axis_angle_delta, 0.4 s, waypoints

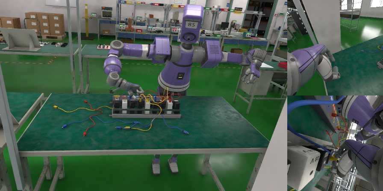R 386 -344 125, 69 56 -46, -65 76 -6, 2, tips 19 34 107, 18 57 109, 7 44 67, -10 42 60. L 406 301 264, -5 -45 -89, -99 13 -1, 9, tips 17 -30 106, 18 -64 108, 7 -44 74, -10 -40 66. Base. Camera 1591 -509 692, -90 13 -40, 11 99 7

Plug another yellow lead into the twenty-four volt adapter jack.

right position: 0.0 0.0 0.0; rotation: -0.73 0.65 0.21 0.1; gripper: 1.0; thumb: 0.0 -0.6 0.0; index: 0.0 0.8 0.0; middle: 0.0 0.0 0.0; ring: 0.0 0.0 0.0
left position: 0.0 0.0 0.0; gripper: 0.9; thumb: 0.0 0.0 0.0; index: 0.0 -0.1 0.1; middle: 0.0 0.0 0.0; ring: 0.0 0.0 -0.1
